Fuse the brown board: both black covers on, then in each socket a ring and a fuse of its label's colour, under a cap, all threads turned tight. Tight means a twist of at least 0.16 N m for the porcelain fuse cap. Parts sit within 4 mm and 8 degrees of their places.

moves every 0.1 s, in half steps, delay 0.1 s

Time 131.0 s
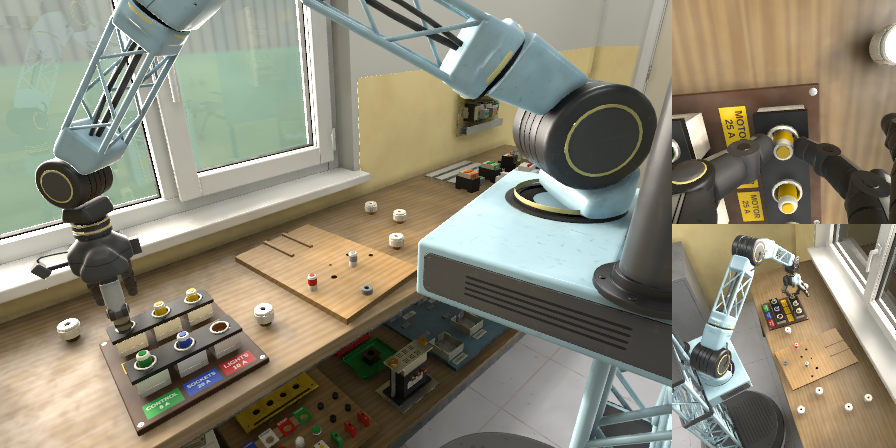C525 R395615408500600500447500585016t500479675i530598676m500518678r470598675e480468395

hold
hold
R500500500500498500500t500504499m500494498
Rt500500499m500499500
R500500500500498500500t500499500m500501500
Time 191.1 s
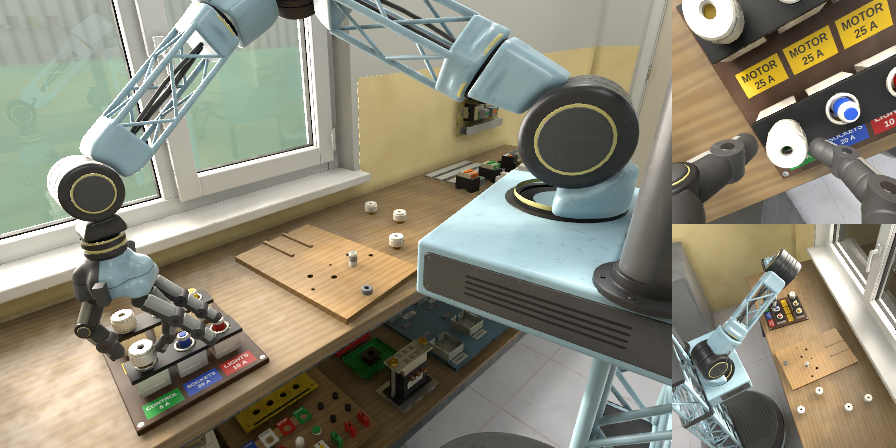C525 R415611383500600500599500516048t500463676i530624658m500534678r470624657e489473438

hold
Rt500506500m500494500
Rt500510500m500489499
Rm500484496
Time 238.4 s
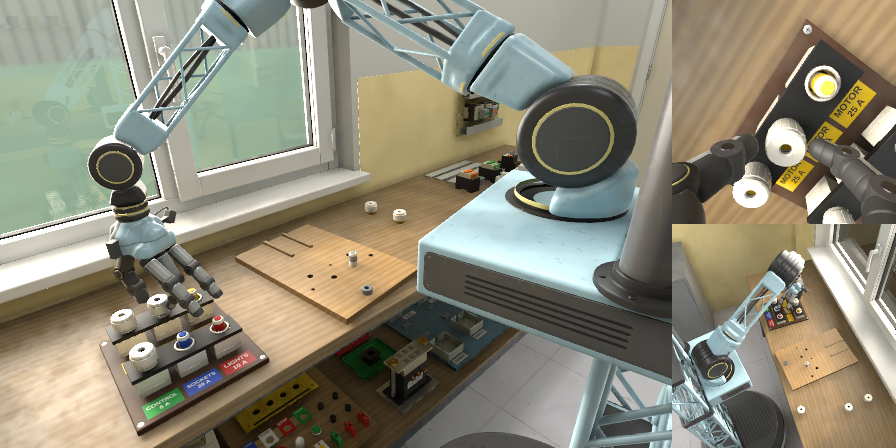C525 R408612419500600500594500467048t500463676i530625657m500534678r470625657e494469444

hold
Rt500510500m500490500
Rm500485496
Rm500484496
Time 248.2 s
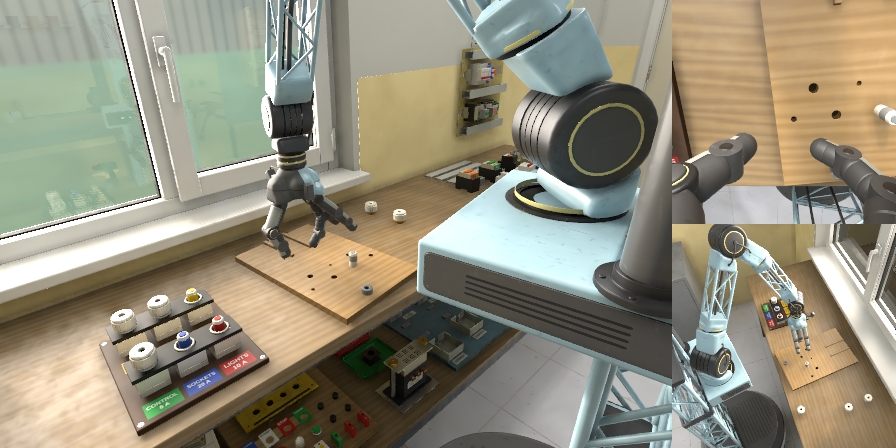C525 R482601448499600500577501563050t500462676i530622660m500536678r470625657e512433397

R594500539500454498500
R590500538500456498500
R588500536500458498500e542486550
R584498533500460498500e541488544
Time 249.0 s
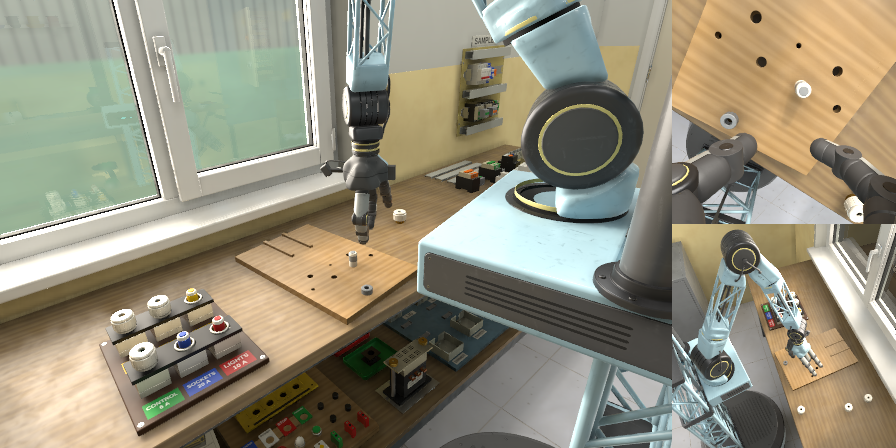C525 R520601464499600500524500597050t500462676i530622660m500536678r470625657e533425422

R576500532500466500500e551494543
R579500531498466500500e551496541
R582500533500466498500e549498539
R588500538500464498500e544500534
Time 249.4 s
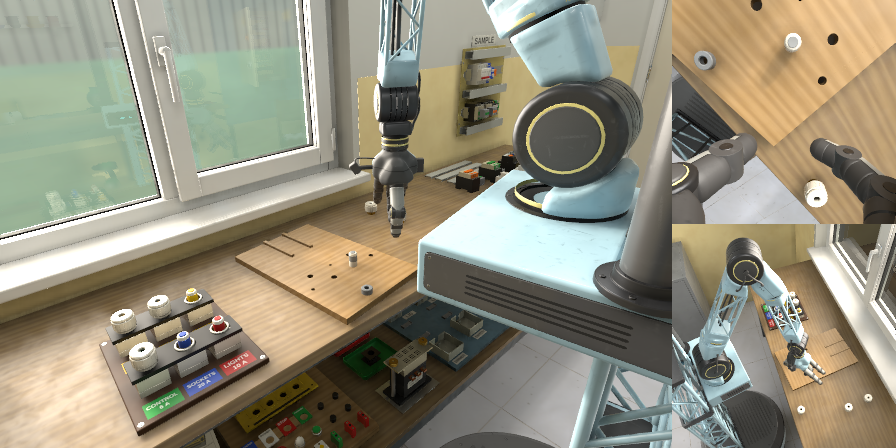C525 R537601471499600500498500600050t500462676i530622660m500536678r470625657e545423432

R593502541500464500500e538502533
R597506541500464500500e533506537
R597510541500466500500e531510542
R596520539500468498500e529518552
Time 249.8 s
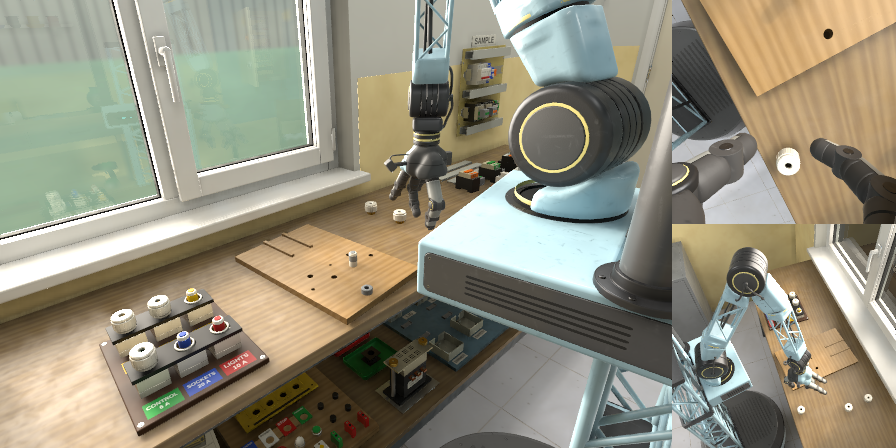C525 R557601480499600500471500596050t500462676i530622660m500536678r470625657e555424440

R586528536500472498500e528524560
R559534524500478498500e527526558
R531534512500486498500e522522545
R510520503e511514524
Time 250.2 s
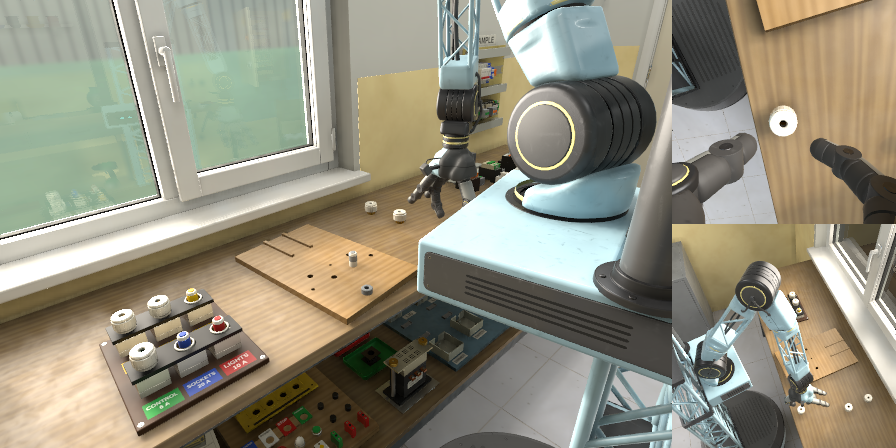C525 R574607487500600499452500588050t500462676i530622660m500536678r470625657e562428452

Re503504506
R500500500502500500500e500500500
R500500500
hold
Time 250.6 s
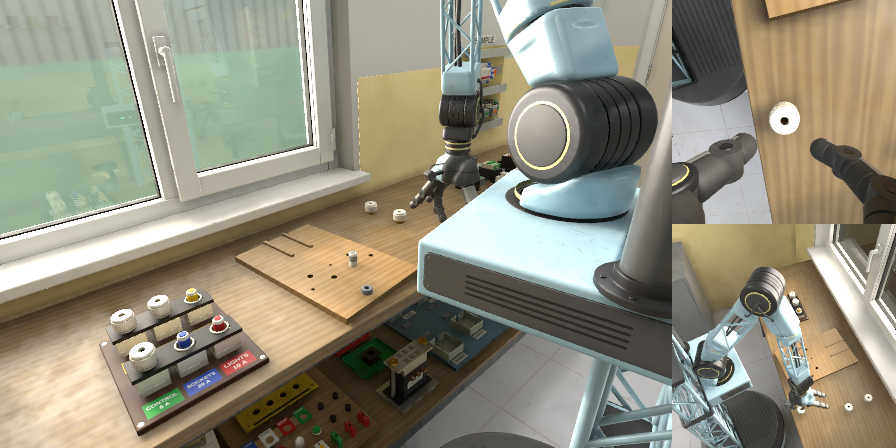C525 R575610487500600500450500587050t500462676i530622660m500536678r470625657e564430455

R498502498
R496516497
R496534497
R496554497
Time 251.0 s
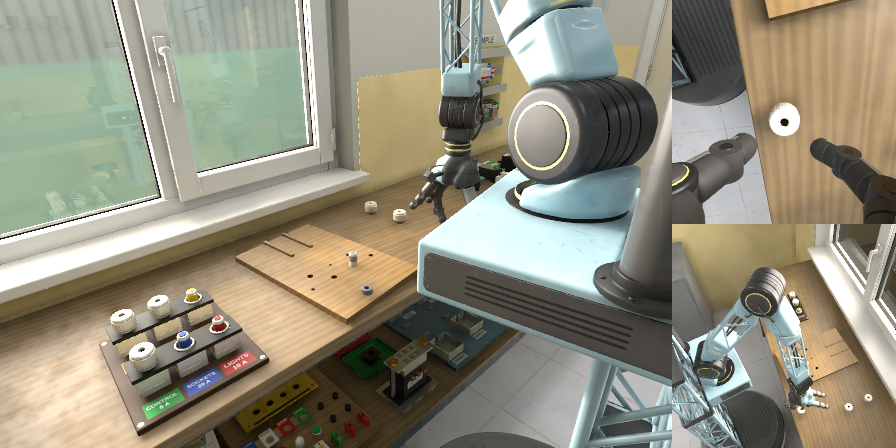C525 R575612487500600500450500587050t500462676i530622660m500536678r470625657e565432459

R499564496
R498556498
R498538500
R500518500
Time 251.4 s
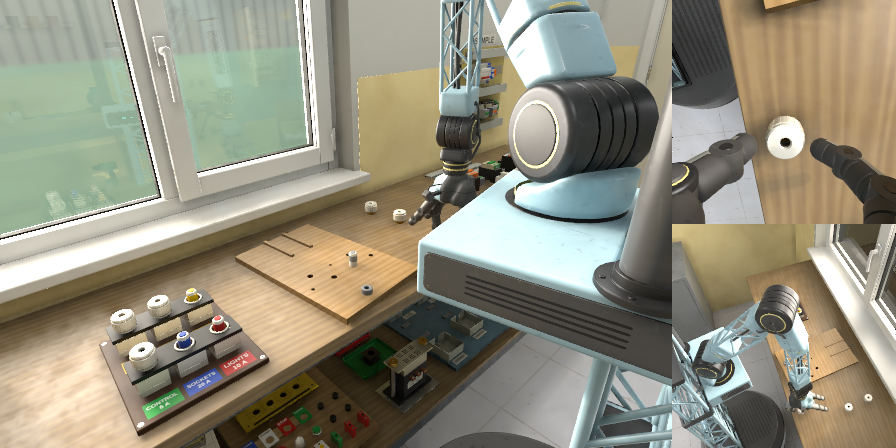C525 R575623487500600500450500587050t500462676i530622660m500536678r470625657e570440470

hold
hold
Rt500503500i500503497
Rt500509500m500490501
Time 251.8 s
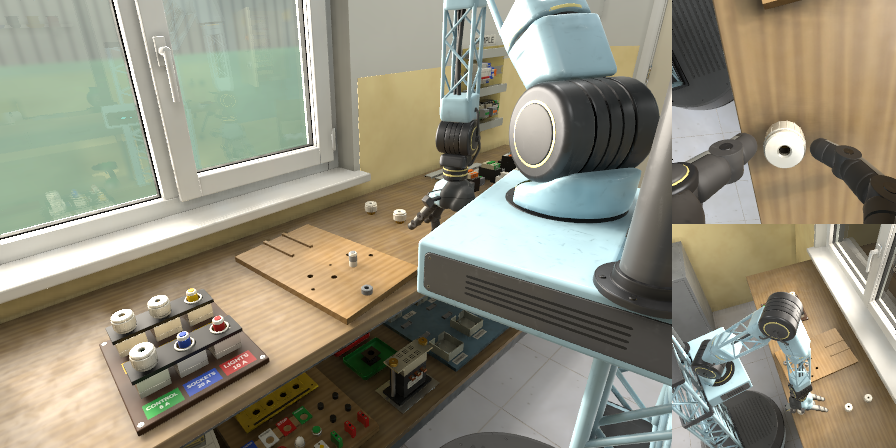C525 R575625487500600500450500587050t500462676i530622660m500536678r470625657e573442472

hold
Rm500491500
Rt500504500m500492499
Rt500507499m500489498
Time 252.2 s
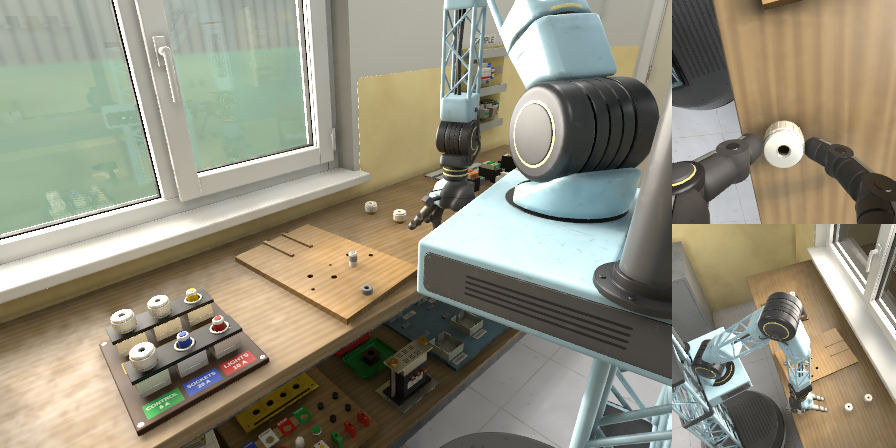C525 R575625487500600500450500587038t500468676i530621660m500529679r470625657e573442472

Rt500509498m500486497
Rt500511497m500485496
Rt500513496m500484495
Rt500515496
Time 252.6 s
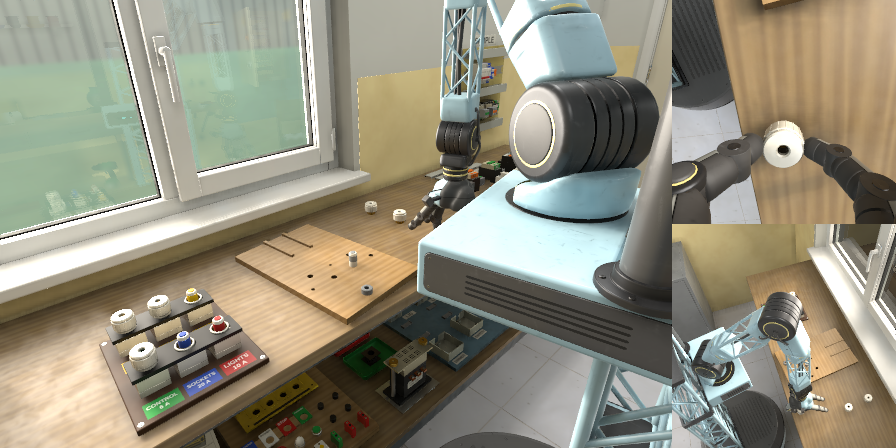C525 R575625487500600500450500587035t500469676i530621660m500528679r470625657e573441472

Rt500517495
hold
hold
R500484500
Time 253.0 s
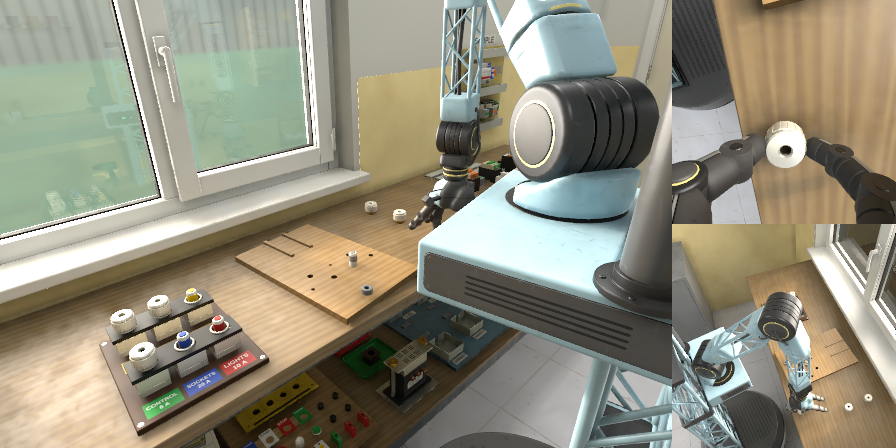C525 R575625487500600500450500587035t500472676i530621660m500530679r470625657e573441472

R498462500500498500500
R492432497500488500500
R485412490500476500500e459434402
R465412477500460500500e468434393
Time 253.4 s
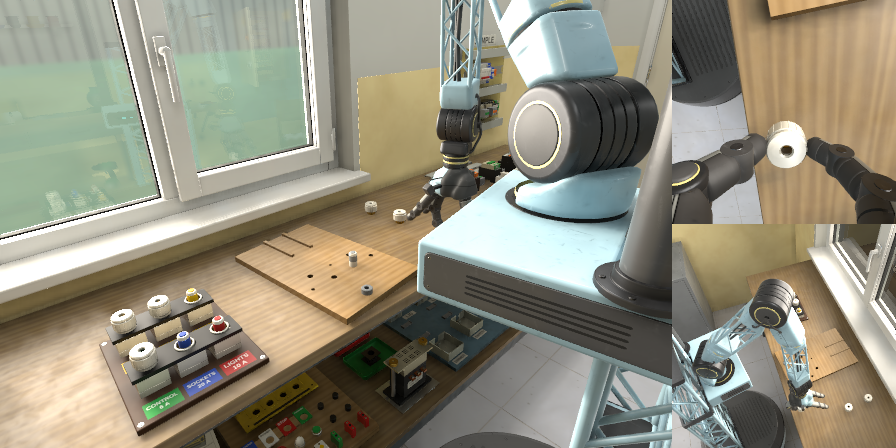C525 R574615486500600500445500583035t500472676i530621660m500530679r470625657e568435464

R445426462498450500500e477444398
R424448451498442498500e477460416
R413470444500436498500e470474435
R405486439500430500500e464486453
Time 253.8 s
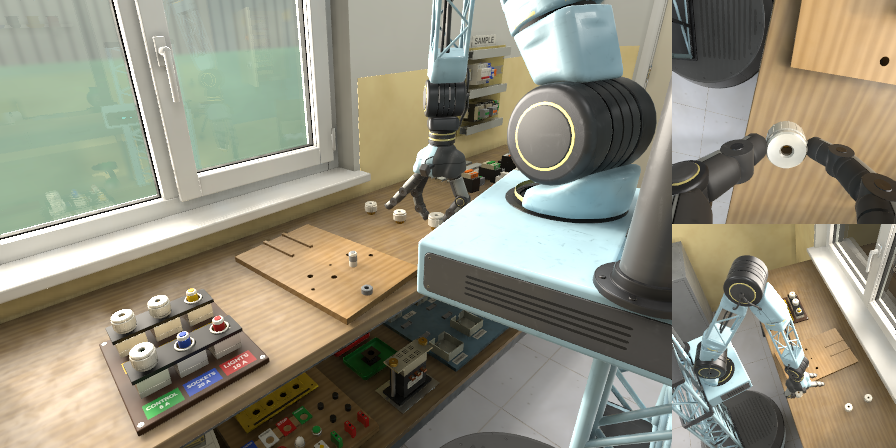C525 R561601478500600500417500557035t500472676i530621660m500530679r470625657e563423443

R403496441498428500500e463494463
R401500440498424500500e464498469
R403500441498422502500e465500473
R406498437498420502500
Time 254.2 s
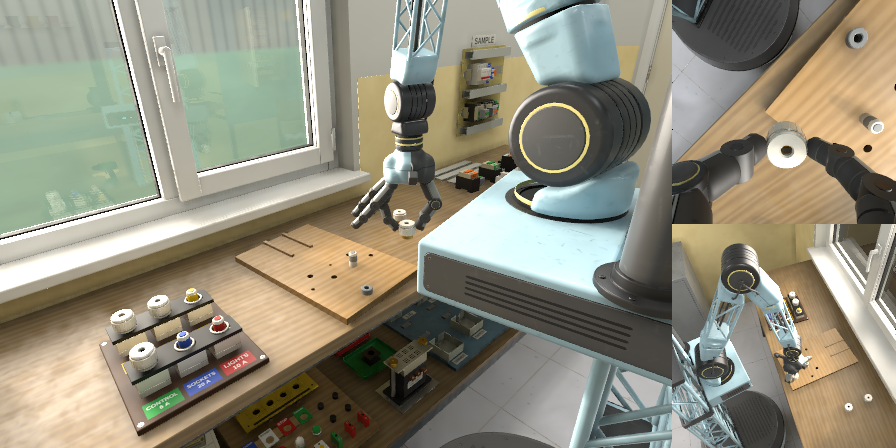C525 R540600465501600500400501505035t500472676i530621660m500530679r470625657e555421433

R406500437500416502500
R404500437500414502500
R403500439498414502500
R405500439498414502500
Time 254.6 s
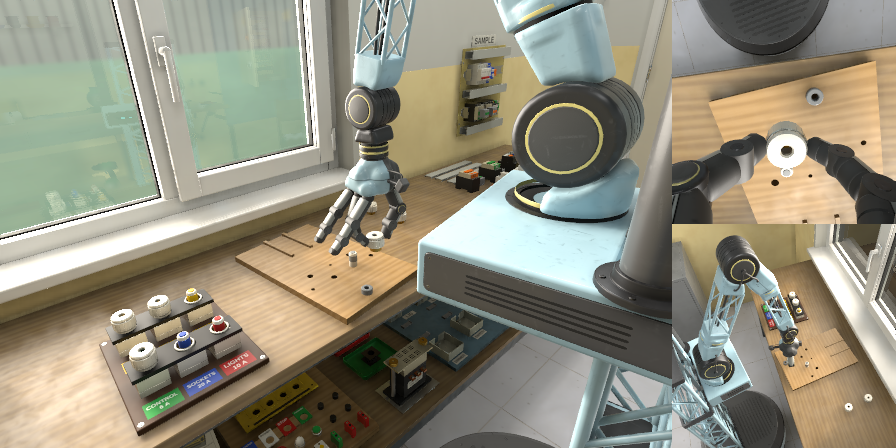C525 R517600450501600501421501438035t500472676i530621660m500530679r470625657e544421426

R403500439498412502500
R404500437498412502500
R403500439498412502500
R405500439498414502500
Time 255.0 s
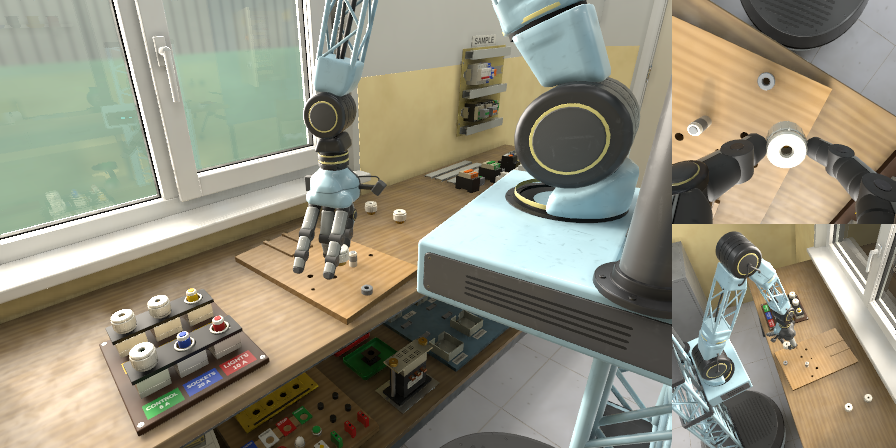C525 R499600438501600500468501405035t500472676i530621660m500530679r470625657e539423423

R405500439498414502500
R405500439498416502500e460520501
R405500439498418502500e457524502
R404500437500420502500
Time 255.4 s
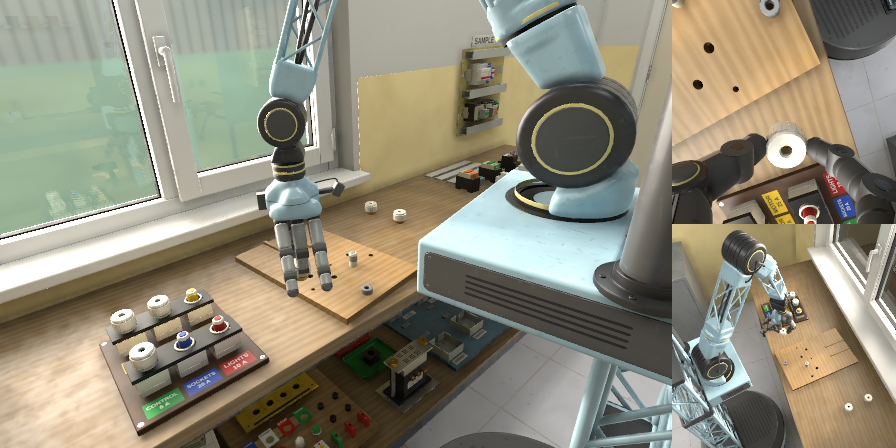C525 R478600425501600500531500405035t500472676i530621660m500530679r470625657e530427423

R403500439500422502500
R403500439498424502500
R405500439498428502500
R405500439498432502500
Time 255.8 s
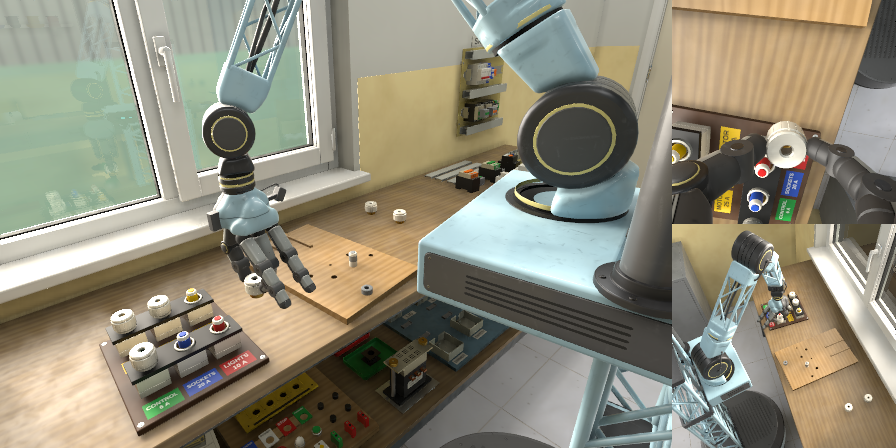C525 R457600412501600500578499438035t500472676i530621660m500530679r470625657e520433425

R406500437500436502500
R407502441500444502500
R413504444498450502500
R431504454498462502500
